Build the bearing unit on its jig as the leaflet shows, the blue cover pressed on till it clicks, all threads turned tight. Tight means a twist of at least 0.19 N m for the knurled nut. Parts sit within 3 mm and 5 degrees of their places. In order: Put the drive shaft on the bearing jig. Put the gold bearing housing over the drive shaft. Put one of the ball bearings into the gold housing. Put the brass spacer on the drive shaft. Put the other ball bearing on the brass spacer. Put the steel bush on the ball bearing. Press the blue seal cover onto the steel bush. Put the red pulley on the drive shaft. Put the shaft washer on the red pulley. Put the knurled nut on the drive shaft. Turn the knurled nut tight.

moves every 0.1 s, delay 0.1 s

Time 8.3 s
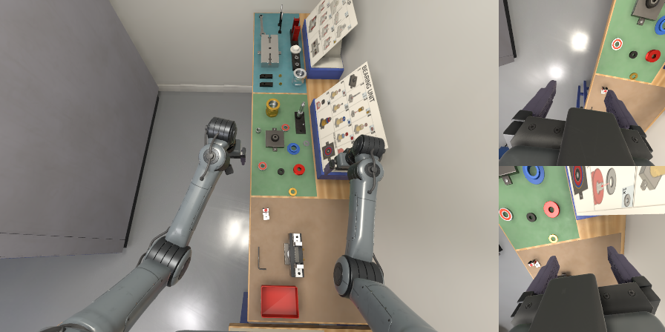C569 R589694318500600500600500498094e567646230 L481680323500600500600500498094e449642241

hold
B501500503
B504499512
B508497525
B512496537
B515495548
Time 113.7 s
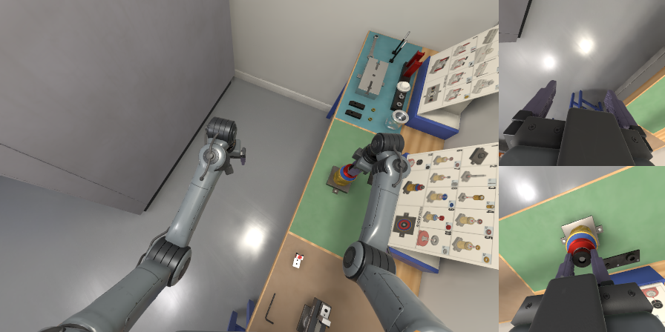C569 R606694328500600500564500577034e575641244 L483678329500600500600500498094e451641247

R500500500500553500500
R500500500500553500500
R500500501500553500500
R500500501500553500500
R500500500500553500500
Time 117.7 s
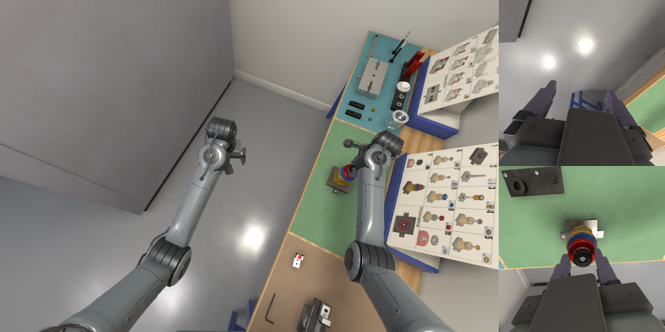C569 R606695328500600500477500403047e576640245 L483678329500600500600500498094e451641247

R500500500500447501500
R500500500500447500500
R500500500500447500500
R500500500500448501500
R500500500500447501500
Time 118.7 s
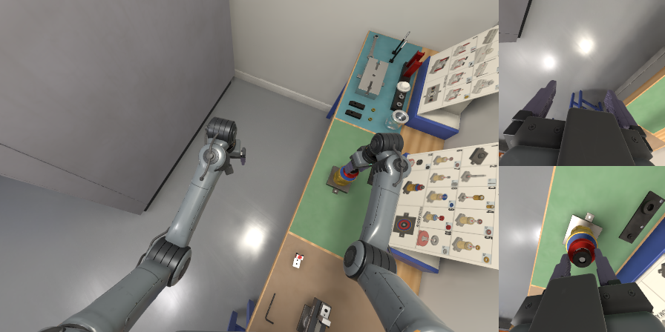C569 R606695328500600500597500523047e576640244 L483678329500600500600500498094e451641247

R500500500500447500500
R501499500500447501500
R500500500500448501500
R500500500500448500500
R500500500500447500500
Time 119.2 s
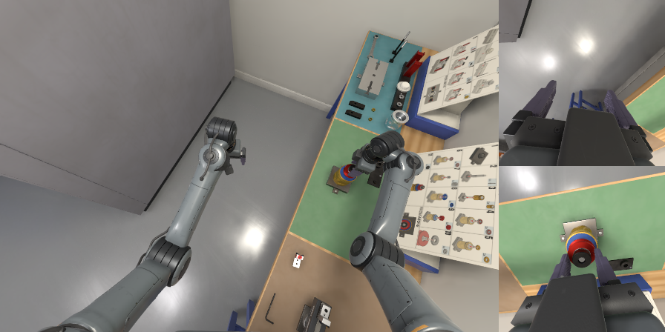C569 R606695328500600500522500598047e580636250 L483678329500600500600500498094e451641247

R500500500500447500500e507494506
R500500500500447500500e502498502
R499500500499447501500e500499501
R500500500500447501500e499499501
R500500500500447500500e500500500
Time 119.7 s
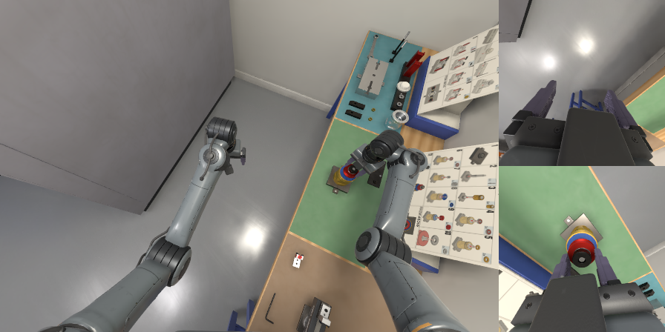C569 R606695328499600500429500570047e582635252 L483678330500600500600500498094e451640247

R500500499500450500500e501500500
R500500500500469500500
hold
R500500500500499500500
hold
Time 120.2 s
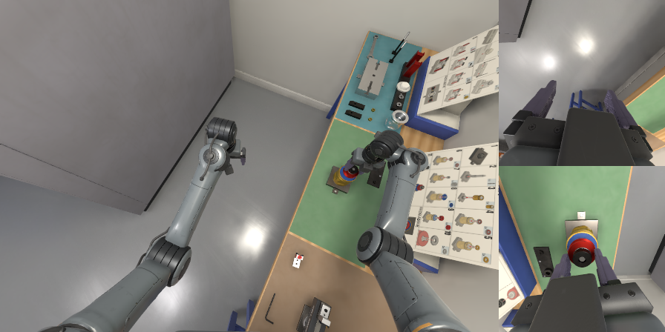C569 R606695328500600500404500529047e583635252 L483678329500600500600500498094e451641247

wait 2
R500500501500500500460
R500500500500500500460
R500500500500500500460
R500500500
hold
R500500500500500500465
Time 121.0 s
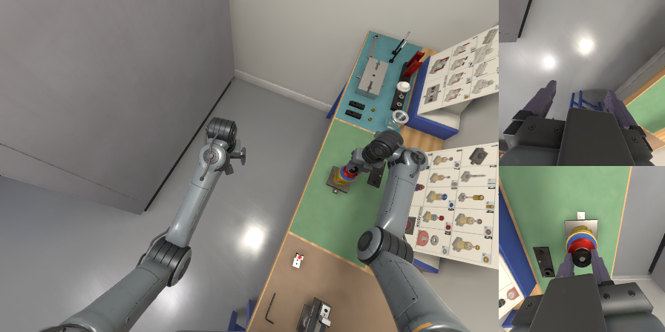C569 R606695328500600499404500529034e583634252 L483678329500600500600500498094e451641247

hold
hold
R500500500500512500500
R500500500500534500500
R500500500500550500500
R500500500500554499500
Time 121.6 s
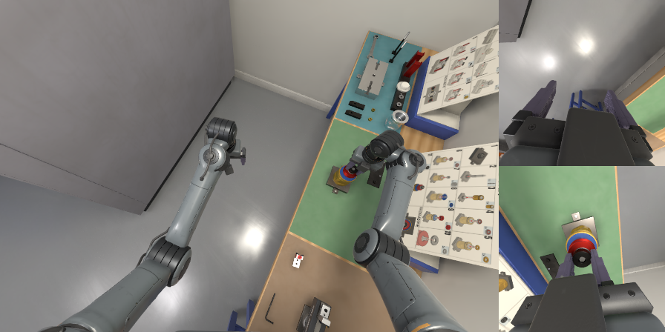C569 R606695328500600500426500568034e580636250 L483678329500600500600500498094e451641247

R500500500500555499500
R500500500500554500500
R500500500500554500500
R500500500500554499500
R499500500500554499500
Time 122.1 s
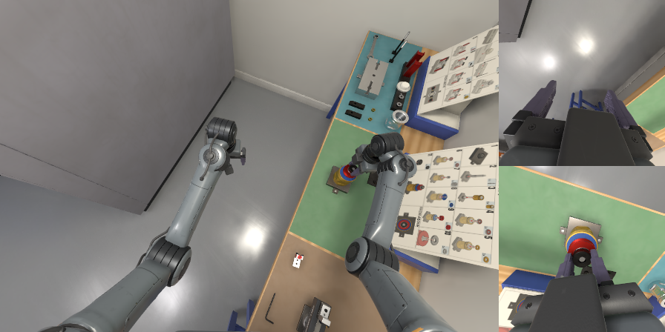C569 R606695328500600500511500599034e577639246 L483678329500600500600500498094e451641247

R500500500500554500500
R500500500500555500500
R500500500500555500500
R500500500500554500500
R500500501500554500500
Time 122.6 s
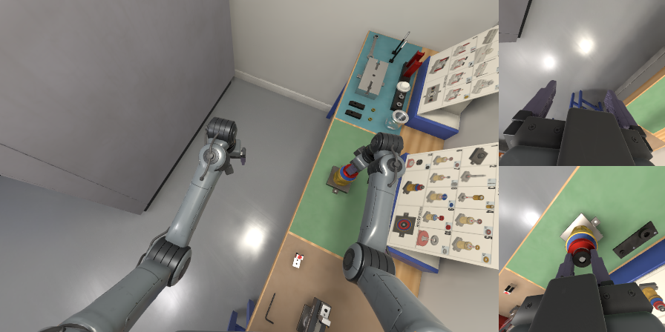C569 R606695328500600500592500540034e575641243 L483678329500600500600500498094e451641247

R500500501500554500500
R500500500500554500500
R500500500500554500500
R500500501500554500500
R500500501500554500500
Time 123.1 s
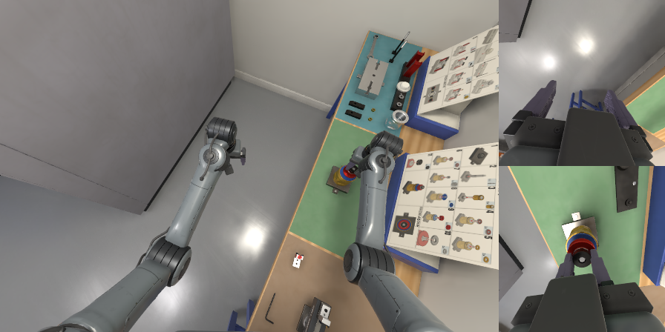C569 R606695328500600500574500433034e575640244 L483678329500600500600500498094e451641247

R500500500500554500500
R500500500500554500500
R500500501500555500500
R500500501500554500500
R500500500500554500500e499493515
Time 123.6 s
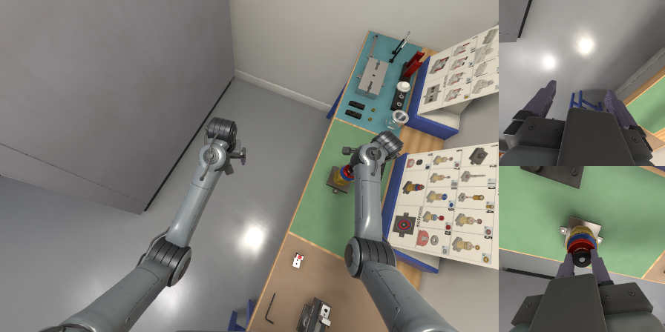C569 R606695328500600499480499402034e576638249 L483678329500600500600500498094e451641247

R500500500500554500500
R500500501500554500500
R499500501500554500500e498495508
R499500500500555499500e500500501
R500500500500549499500e500500500
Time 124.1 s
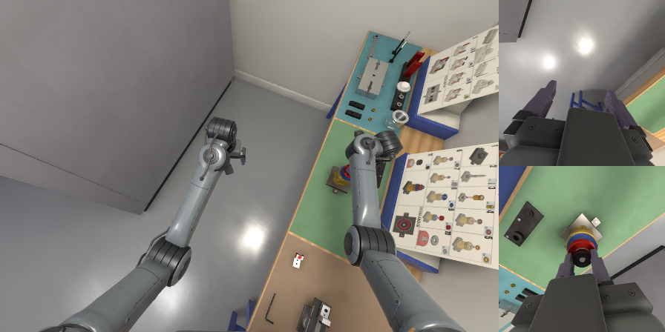C569 R606695328500600500409500458034e575635255 L483678329500600500600500498094e451641247

R500500500500538500500e500500500
R500500500500532500500e500500499
R500500500500531500500e500500500
R500500500500531500500e500499501
R500500500500531500500e500500501
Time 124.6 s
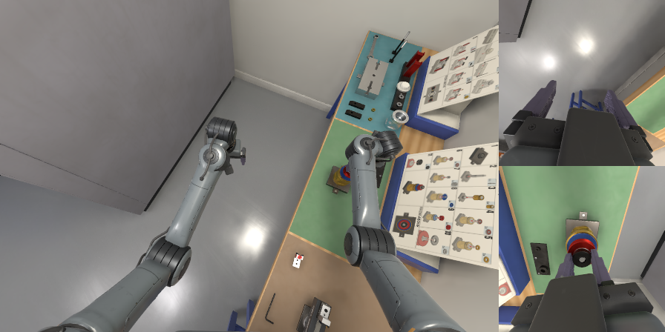C569 R606695328500600500403500525035e575635254 L483678329500600500600500498094e451641247

R500500500500524500500
R500500500500512500500
hold
hold
R499500500500496500500
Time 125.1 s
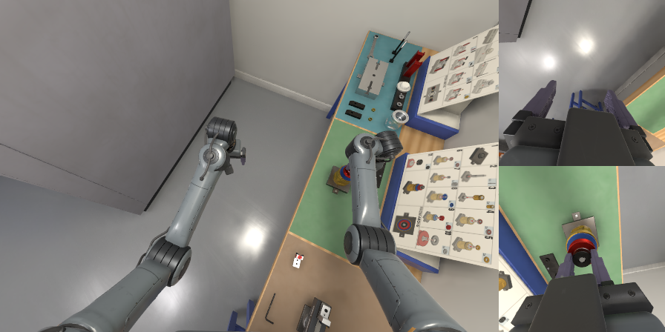C569 R606695328500600500413500550034e575634255 L483678329500600500600500498094e451641247

R499500500500493500500
R500500500500494500500
hold
hold
R500500500500500500522
hold
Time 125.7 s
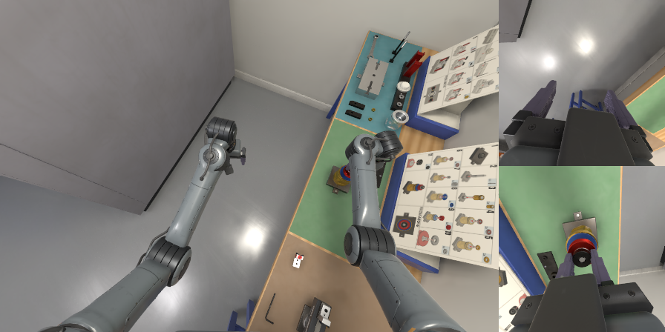C569 R606695328500600500410500544034e575635255 L483678329500600500600500498094e451641247

hold
hold
hold
hold
R500498500
R500488500e511501494
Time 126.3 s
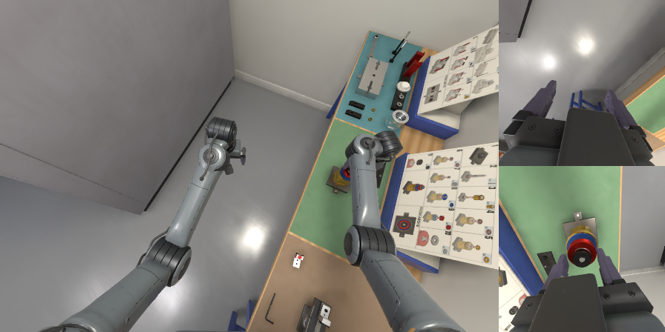C569 R606695328500600500410500544056e575635255 L483678329500600500600500498094e451641247

R500479502e519501492
R500476508
R499478516
R498484529
R497491537
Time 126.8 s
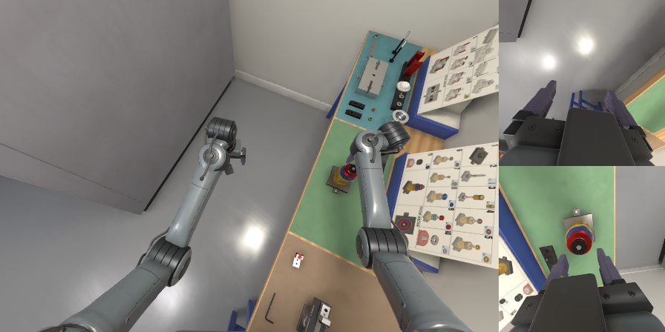C569 R606685332500600500410500544056e582633255 L483678329500600500600500498094e451641247

R496495535
R498497526
R499499513
hold
R500501500
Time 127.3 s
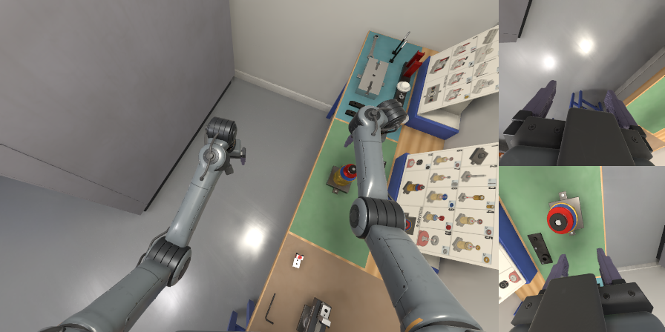C569 R605682347500600499410500544056e575622270 L483678330500600500600500498094e451641247

hold
hold
hold
hold
hold
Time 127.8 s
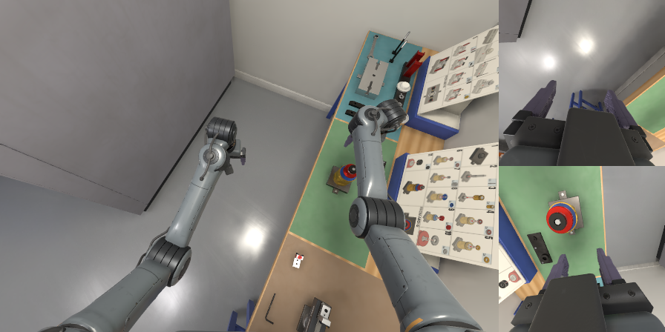C569 R605682347500600500410500544056e575622270 L483678329500600500600500498094e451641247

hold
hold
hold
hold
hold
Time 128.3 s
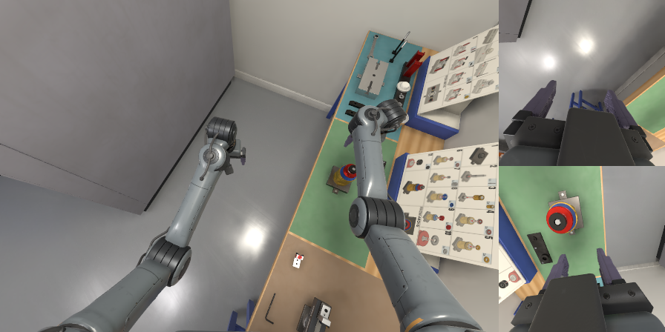C569 R605682347500600500410500544056e575622270 L483678329500600500600500498094e451641247

done
